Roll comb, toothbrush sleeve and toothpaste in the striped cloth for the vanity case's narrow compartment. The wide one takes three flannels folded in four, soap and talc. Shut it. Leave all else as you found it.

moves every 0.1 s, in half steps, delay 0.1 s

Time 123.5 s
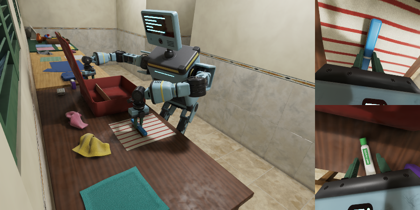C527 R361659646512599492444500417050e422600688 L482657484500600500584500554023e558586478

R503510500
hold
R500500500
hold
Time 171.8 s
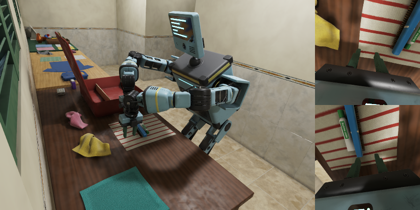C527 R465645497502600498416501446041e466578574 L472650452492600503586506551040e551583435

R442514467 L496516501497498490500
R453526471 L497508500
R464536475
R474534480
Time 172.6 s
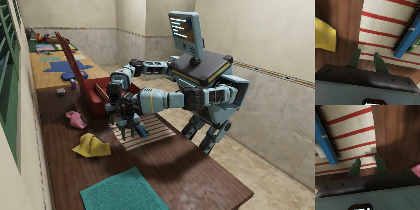C527 R448654488501600499416500446041e469589561 L471654452500600500585500553040e546586440

hold
R500506500 L499506498
R500514500 L499514498
R500522500 L499522498
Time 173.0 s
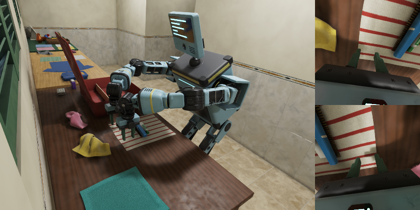C527 R448654488500600499416500446041e469588561 L471654452500600500585500553040e546587440

R500526500501502502500 L499526498
R500528500 L500528500
R499524498 L500524500500498500500
R499520498 L500520500
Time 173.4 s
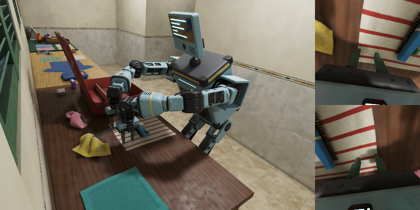C527 R448659488500600500415500447041e469591560 L470659452500600500585500553040e545590440

R500514500 L499514498
R500508500
hold
R500502500502500499500
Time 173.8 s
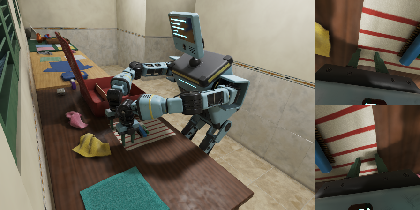C527 R448662488500600500415500447041e469593560 L470662451500600500584500554040e545592440

hold
hold
R501502502500500500497 L501502502499500498497e503492503
R504502502 L504502502
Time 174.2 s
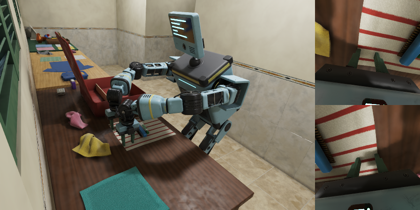C527 R448662488500600500415500447041e470593560 L470662451500600500584500554040e545592440

R505502503500500500497 L504500502500500500500
R505502503 L504500502500500500497
R505502503500500500497 L505500503
L505502503500500500497
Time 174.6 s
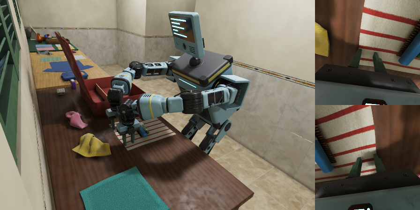C527 R449662488500600500415500447035e469593561 L471662452500600500584500554034e545590440

R504502505502500499497 L504500502
R504502505 L503500503500500500497
R505502503502500499497 L503502503
R505502503 L504500502500500500497
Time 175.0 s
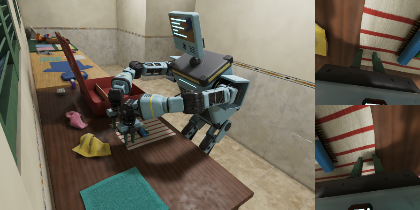C527 R450662489500600500415500447030e469592561 L472662452500600500584500554029e546590439

R504502505500500500497 L504500502
R504500505 L505502503500500500497
R504500505500500500497
R504502502 L504500502500500500497
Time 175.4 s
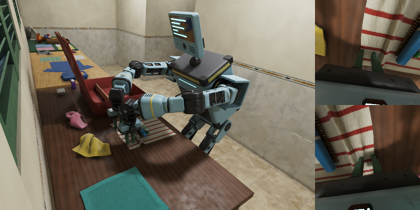C527 R451662489500600500415500447024e468592562 L473663453500600499584501554023e547590438

R503502500500500500497
L501500502500500500497
R500500500502500499497
L500500500502500499497
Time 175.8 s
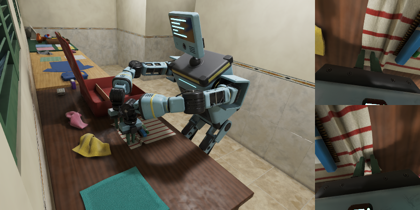C527 R451662489499600500415500447018e468592563 L474663453499600499584501554017e547589438

R500502500500500500497
L500502500500500500497
R501502502500500500497
L500500500500500500497
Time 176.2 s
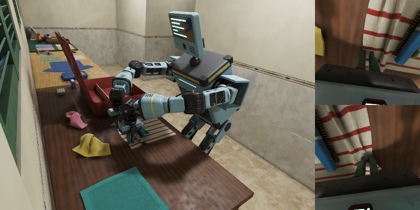C527 R451662489500600500415500447012e468592562 L474663453500600500584500554011e547590438

R500502500500500500497
L500500500500500500497
R498502501500500500497
hold
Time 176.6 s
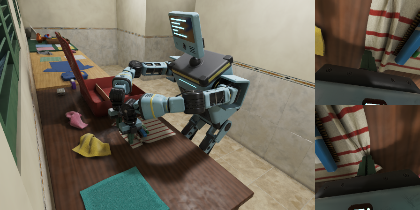C527 R451662490500600500415500447003e468592563 L474663454500600500584500554000e547589438

R500502500
R500502500500500500504
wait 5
L493500495
L488500492
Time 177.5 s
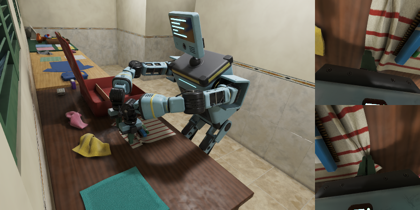C527 R451662490500600500415500447003e468592563 L474662453500600500584500554000e547589438

L481502490
L479500486
L477500485
L477502485
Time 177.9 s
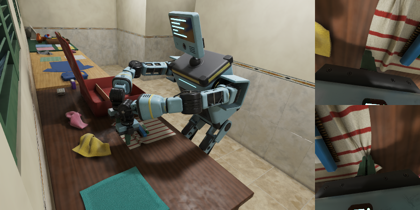C527 R451662490500600500415500447003e468592563 L470662451500600500584500554000e545591440

L481500490
L487500493
hold
hold
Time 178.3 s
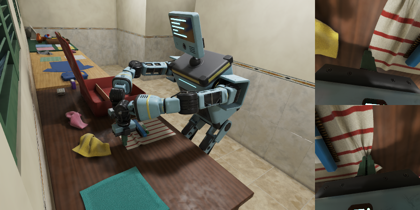C527 R451662490500600500415500447003e468592563 L466663449500600500584500554000e542593444

hold
L503494500498500501500
L504490502
L503492500500500503500
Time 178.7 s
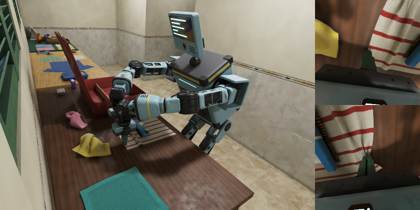C527 R451662490500600500415500447003e468592563 L466662449499600499584501554000e542593444

hold
hold
hold
hold
L507502505500500500540
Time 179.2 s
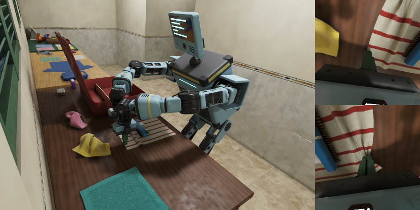C527 R451662490500600500415500447003e468592563 L467661449498600499584502554000e543592443

L515502509e510484490
L518500509e513482487
L516498510
L509500508
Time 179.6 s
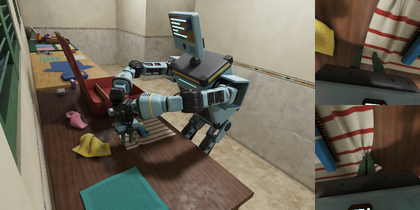C527 R451662490500600500415500447003e468592563 L470661451498600499584502554036e545590441

hold
hold
L500504500
L500508500
L500508500
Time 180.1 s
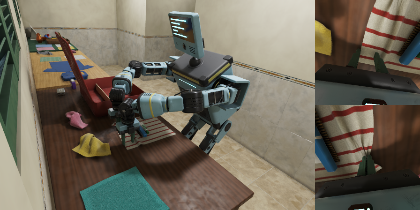C527 R451662490500600500415500447003e468592563 L470661451498600499584502554040e546589440

L500508500
hold
hold
L500502500499500498500
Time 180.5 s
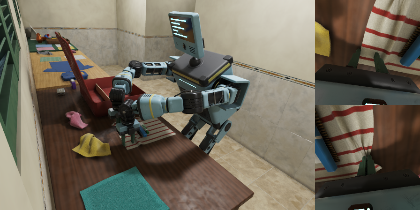C527 R451662490500600500415500447003e468592563 L470663451498600499584502554040e546590440

hold
hold
L501502502500500500497
L504502502
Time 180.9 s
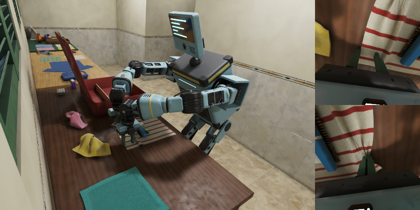C527 R451662490500600500415500447003e468592563 L470663451499600499584502554040e545590440

L504502502500500500497
L504502502
L504502502500500500497
L504502502
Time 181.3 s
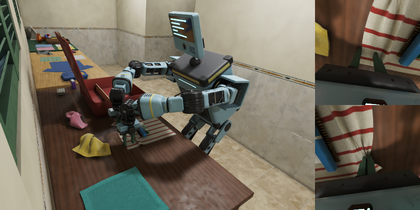C527 R451662490500600500415500447003e468592563 L471663452498600499584502554031e546590439

L504502502502500499497
L503502503
L503502503500500500497
L505502503
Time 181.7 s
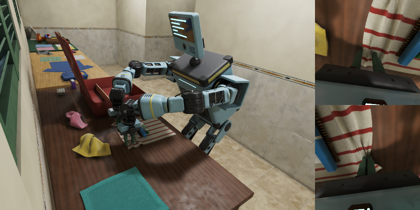C527 R451662490500600500415500447003e468592563 L472663452499600499584502554025e546590439

L505502503500500500497
L504502502
L504502502500500500497
hold
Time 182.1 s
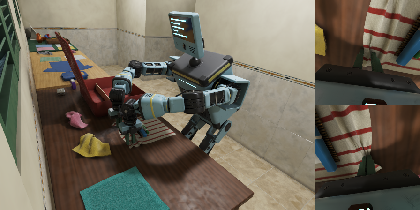C527 R451662490500600500415500447003e468592563 L473663453498600499584502554019e547589438

L501502502502500499497
hold
L500502500500500500497
hold
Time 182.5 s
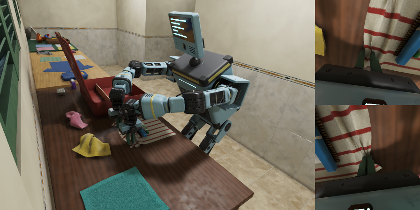C527 R451662490500600500415500447003e468592563 L473663453499600499584502554014e547589438

L500502500499500498497
hold
L500502500500500500497
hold
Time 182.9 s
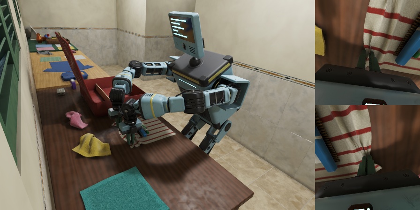C527 R451662490500600500415500447003e468592563 L473663453499600499584502554008e547589438

L499502498500500500497
hold
hold
R501494502 L501492502500500500497
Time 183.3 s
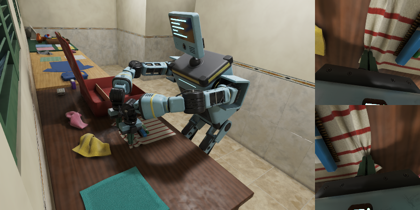C527 R451662490500600500415500447003e468592563 L473663453499600499584502554002e547589438

R505484503e500482503 L504484502502500499500
R509474505 L508474504
R511470507 L511468507502500499504
R513470510 L512468508
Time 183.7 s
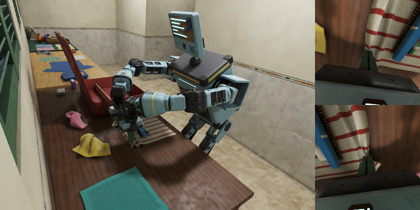C527 R453658490499600500415500447003e468589564 L475659454499600500584501554002e548587437

R515470509 L513470510
R516470510 L516470510
R519472513 L520472512
R520474515 L521476514e513472494
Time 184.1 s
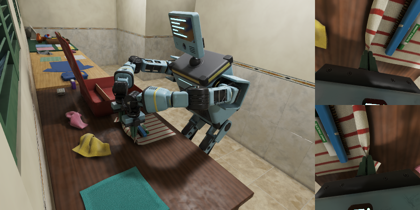C527 R456652493500600500415500447003e467585567 L478652456500600500584500554002e551583435

R523476515 L523478515e513474494
R524480514 L524480517
R525482515e499478514 L525482515
R527486517 L527484517
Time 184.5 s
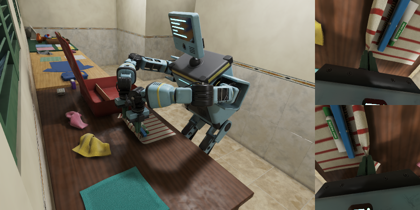C527 R461647496500600500415500447003e466581571 L483647460500600500584500554002e554578434

R525488518 L528490519
R529496520 L529498520
R529498520 L528500519
R528502519 L528502519
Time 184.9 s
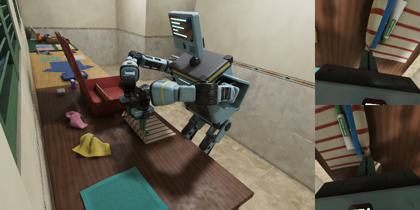C527 R468645500500600500415500447003e465578575 L489646464500600500584500554002e558575431

R528504519 L528504519
R528508519e499492511 L528508519499500498500
R528512519 L528512519
R525518515 L527518517
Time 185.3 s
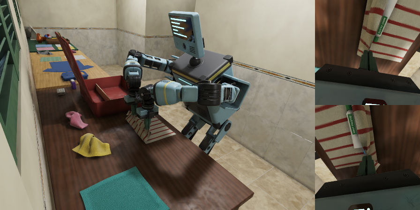C527 R474647504500600500415500447003e465577578 L495647468500600499584500554002e560575429

R523522515 L524522514
R519522513 L520524512
R516522510 L516522510e503502497
R513518507 L512518508e502500499
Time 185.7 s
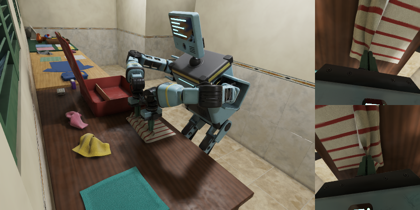C527 R478651507500600500415500447003e464578580 L500652470500600500584500554002e561576428

R509512505 L508512507e502500499
R505506503
hold
L500500500
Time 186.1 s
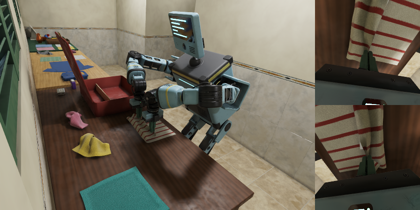C527 R480654508500600500415500447003e464579580 L502654471500600500584500554002e561576428

hold
hold
R501502502 L503502503
R503504503 L505504503
R507508505 L507506505
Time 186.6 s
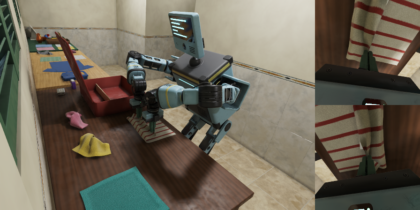C527 R480654508500600500415500447003e464579580 L502654472500600500584500554002e561576428

R509508505 L508508504
R509508505 L508508504
R508508507 L507508505
R507506505 L507506505
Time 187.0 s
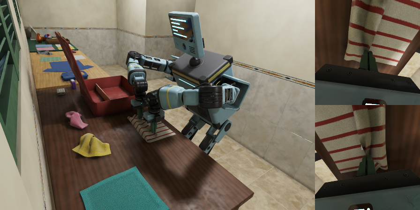C527 R482656509500600500415500447003e464580580 L504656473500600500584500554002e562577428

R505504503 L505504503
hold
R501502502
hold
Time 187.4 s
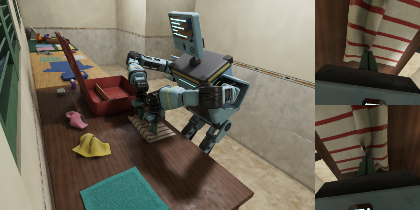C527 R483656510500600500415500447003e463580580 L505657473500600500584500554002e562577427

hold
hold
R507502505500500500519e502496499 L507504505500500500520
R516506510e501492502 L516506510
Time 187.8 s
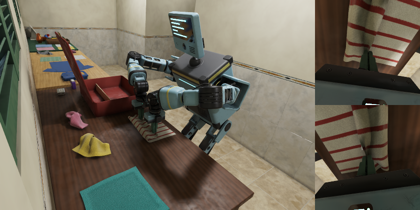C527 R483656510500600500415500447003e463580580 L505657473500600500584500554002e562577427

R520506512 L520506512
R519506513 L519506513
R519506513 L519508513
R517504512 L517506512
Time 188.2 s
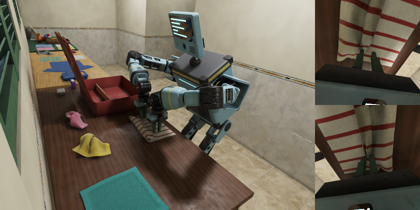C527 R487658513500600500415500447018e463579581 L509658476500600500584500554022e562577427

R519504510 L520504512
R520504512 L520504512
R520504512 L520504512
R519504513 L520504512
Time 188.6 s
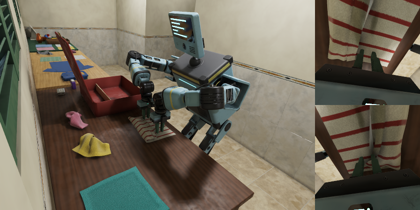C527 R492659515500600500415500447022e463579582 L513659479500600500584500554022e563577426

R519504513 L519504513e500492503
R517504512 L517502512
R511502507 L511500507
R504500502
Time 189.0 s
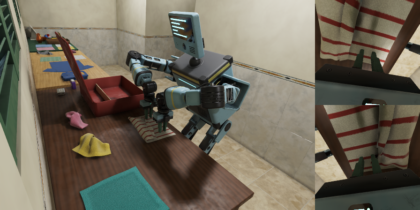C527 R496660518500600500415500447022e463579582 L517660481500600500584500554022e563576427

hold
hold
hold
R500486500497498500540 L500486500501500504533
R499470498495498497540e501480517 L502470499503500507500
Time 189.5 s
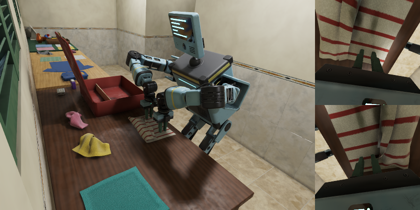C527 R496659518500600500415500447022e463579582 L517660481500600500584500554022e563576426

R500454497491500495540 L500454497508500507500
R498452491488500492540 L497448497512500506500
R487464474483498488540 L485450491520500502500
R479482458481500487531 L473460486526500497500
